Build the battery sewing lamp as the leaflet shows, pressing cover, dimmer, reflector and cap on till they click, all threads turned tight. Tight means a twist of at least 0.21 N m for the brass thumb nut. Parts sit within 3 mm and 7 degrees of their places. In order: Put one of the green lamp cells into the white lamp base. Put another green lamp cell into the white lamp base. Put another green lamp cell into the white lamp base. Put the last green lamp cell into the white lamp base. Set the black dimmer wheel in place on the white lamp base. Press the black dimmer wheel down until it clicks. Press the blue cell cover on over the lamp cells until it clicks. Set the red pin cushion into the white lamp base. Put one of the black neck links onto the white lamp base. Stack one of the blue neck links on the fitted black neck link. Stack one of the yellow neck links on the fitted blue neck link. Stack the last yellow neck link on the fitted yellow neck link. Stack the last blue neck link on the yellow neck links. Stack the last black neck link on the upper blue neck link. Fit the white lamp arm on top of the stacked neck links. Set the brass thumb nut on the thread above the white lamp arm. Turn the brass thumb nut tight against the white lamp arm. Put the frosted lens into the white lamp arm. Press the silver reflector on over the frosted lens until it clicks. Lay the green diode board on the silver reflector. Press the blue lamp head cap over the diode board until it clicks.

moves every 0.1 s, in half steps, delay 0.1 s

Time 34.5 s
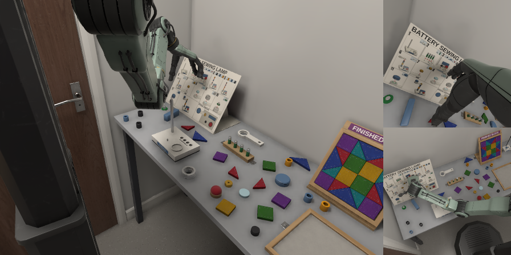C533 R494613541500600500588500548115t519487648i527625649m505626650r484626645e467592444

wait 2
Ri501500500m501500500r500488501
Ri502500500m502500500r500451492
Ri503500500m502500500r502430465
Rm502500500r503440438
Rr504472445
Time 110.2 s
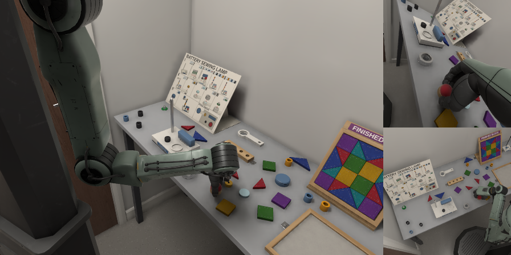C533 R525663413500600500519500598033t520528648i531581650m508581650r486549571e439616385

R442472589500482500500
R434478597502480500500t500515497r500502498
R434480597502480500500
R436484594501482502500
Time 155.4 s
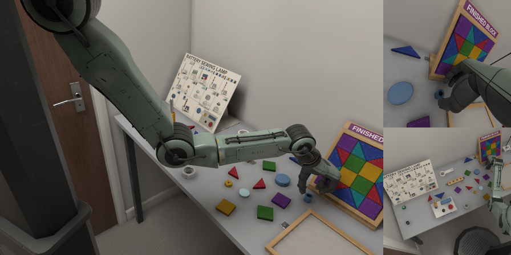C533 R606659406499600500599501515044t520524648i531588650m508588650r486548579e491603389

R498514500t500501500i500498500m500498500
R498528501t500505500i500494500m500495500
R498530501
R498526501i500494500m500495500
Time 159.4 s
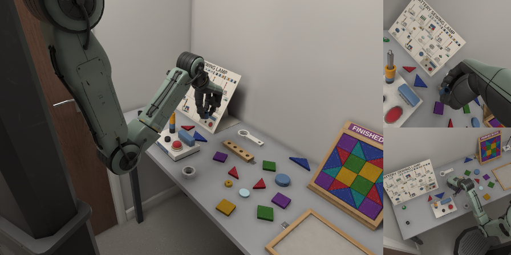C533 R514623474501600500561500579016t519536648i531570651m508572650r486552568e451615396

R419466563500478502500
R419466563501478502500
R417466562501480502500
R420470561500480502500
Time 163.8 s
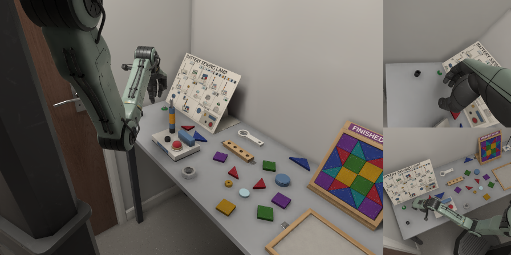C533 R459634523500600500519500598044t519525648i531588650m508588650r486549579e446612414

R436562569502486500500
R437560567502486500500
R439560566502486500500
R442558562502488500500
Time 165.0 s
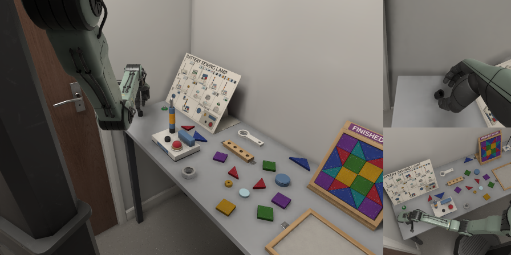C533 R436659548500600500503500600044t519525648i531588650m508588650r486549579e440605432

R500528500t500505500i500494500m500496500
R500530498i500494500
R500528500t500504500i500494500m500496500
R500524500t500503500i500494500m500496500
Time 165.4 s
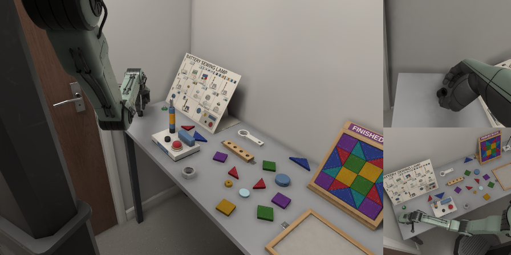C533 R436664548500600500503500600035t519529648i531582650m508584650r486549579e440605432

R500518500t500503500i500494500m500496500
R500510500t500504500i500494500m500496500
Rt500504500i500494500m500496500
Rt500504500i500494499m500496500
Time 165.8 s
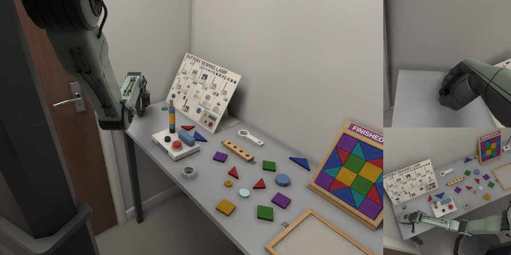C533 R436668548500600500503500600025t519533649i531575650m508579650r486549579e440605432

Rt500504500i500494499m501496500
Rt500499500i500499500m501496500
Rm500496500
Rm500495500
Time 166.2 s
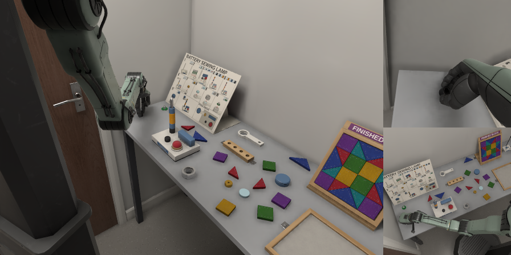C533 R436668548500600500503500600021t519533649i531572650m509574650r486549579e440605432

Rm500495500
Rt501505499i499497499m500500499
Rt501511498i499495499m500499499r500500498
Rt501516497i499493498m499497498r500500496
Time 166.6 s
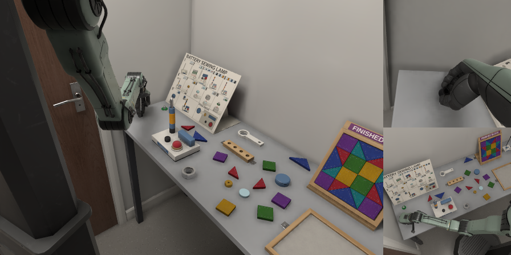C533 R436668548500600500503500600020t520533649i531571650m508572650r486549579e440605432

R502496500t501512497i499494498
R503470497i499493498m500494498r500500497
R509442490r500500497
R528428470500506500500i498492498r500500497
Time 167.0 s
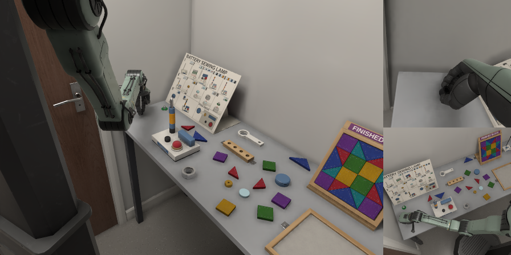C533 R437663547500600500503500600017t519536648i531571650m508572650r486549575e440605431

R547422450500510500500t502513497i498491497m499494498r500501497
R558418438500512500500t502515496m499494497r500501497
R561416434498514500500r500501497
R563418433498514500500r500501497
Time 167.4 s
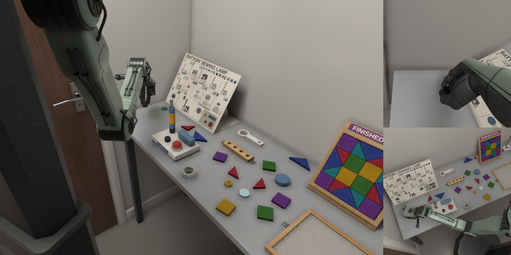C533 R447646536500600501510499599016t519535648i531570650m508571649r486550571e443609423

R563420433498514500500r500501497
R564426431496514501500
R564430431496514501500
R564436431498514500500
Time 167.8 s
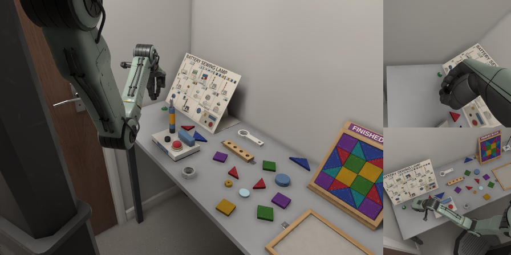C533 R461628521499600501521499598016t519535648i531570650m508571649r486551568e446611416

R563440433498514500500
R563444433498514500500
R563448435498514500500
R552468445496512499500
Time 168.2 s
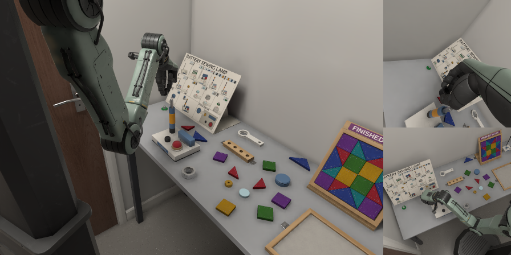C533 R475615506499600502531499595016t519535648i531570650m508571649r486551568e449612412

R538492460496508499500
R522504478
Rt502511498i498493498m500497499r500501499
R500500500
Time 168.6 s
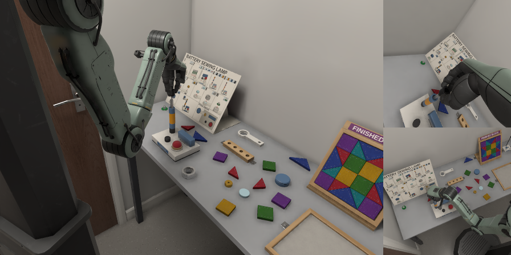C533 R482613498500600501536500593016t519535648i531570650m508571649r486551568e451613409

hold
hold
R502504500503500505500
R502508499506500508500
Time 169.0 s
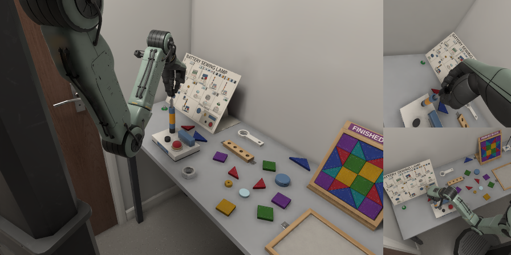C533 R482613499499600500536500593017t519535649i531571651m508572649r486552567e451613409

R500516498506500508500
R500522500
R500526500
R500528500
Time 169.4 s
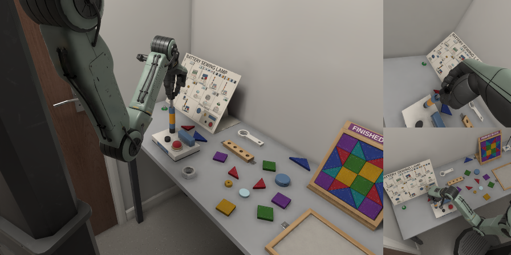C533 R482617499495600504536498593017t519535649i531571651m508572649r486552567e450613406

R500536500
R500540500
R500534500
R500524500
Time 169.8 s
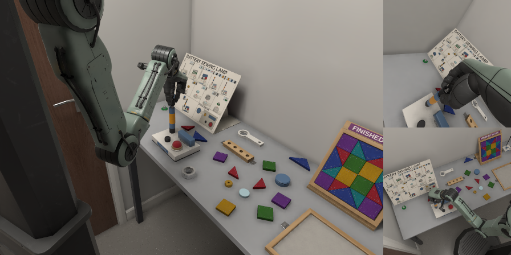C533 R482625498495600503536499593017t519535649i531571651m508572649r486552567e448614401

R500512500
hold
hold
R500502500t501509498i499493498m500497499
Rt500504499i500497499m500499500
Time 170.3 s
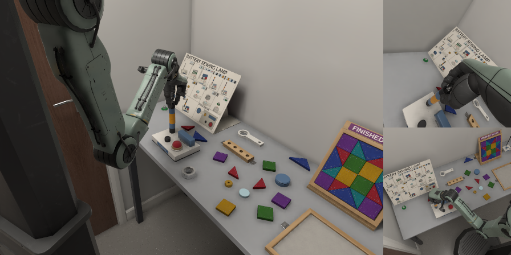C533 R482627499495600504536498593017t519535649i531571651m508572649r486552567e447615400

R500502500t500499500i500501500m500501500
R500504500
R500502500t500499500i499501500m500501500
Ri500501500m500501500
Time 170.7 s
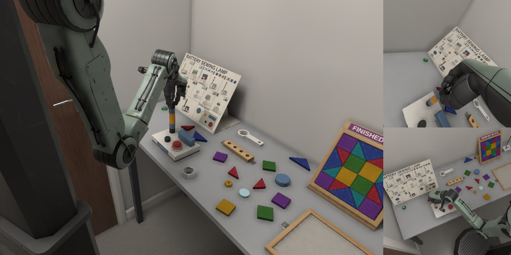C533 R482628499495600504536498593020t519534649i531572651m508572650r486552567e447615399

R500496500t500498500i500502500m500503500
R498488500t501494500i500507500m500508500r500499502
R500466500t501492500i500513499m500511500r500497507
R504446499500502500500t501494500i500511499r500497509
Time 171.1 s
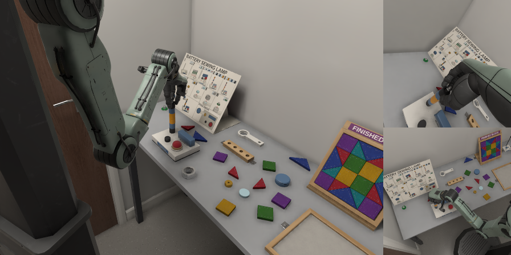C533 R482626498495600504536498593029t519530649i531577651m508578650r486551568e448615401

R525446500500504500500t500498499i500506499r500498508
R551462500498508500500t500501500i500501500r500499506
R583502497498514500500r500500504
R606540497499518498500
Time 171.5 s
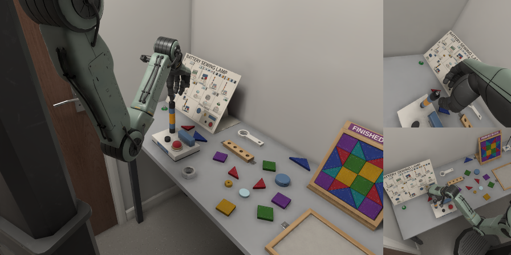C533 R488616498496600504539498592040t519526648i531585650m508585650r486548577e452613407

R614556494499518498500t500501500
R614556494499518498500
R612554496499520498500
R610554496499520496500
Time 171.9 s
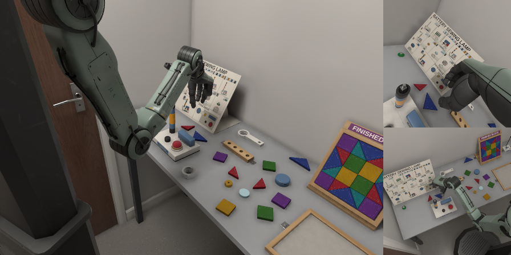C533 R515628497496600503553500585039t520527649i531585650m508585650r486549579e459611409

R610554496499518496500
R606554495499518496500
R604550494499518496500
R602550496499518496500
